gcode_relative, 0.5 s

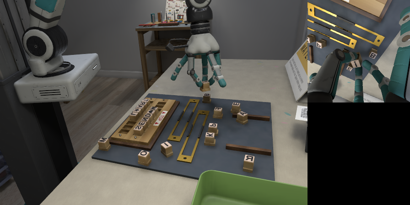R 594 -80 100, 4 -20 -98, 76 64 -10, 20, tips 0 -18 146, 109 -35 132, 10 13 146, -11 15 147, -107 -34 135. Base. Camera 523 -822 408, -12 89 -45, 99 8 -10

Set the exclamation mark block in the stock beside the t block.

G91 G1 X-134.9 Y22.2 Z-6.1 A-3.7 B0.8 C-27.4 S17.5
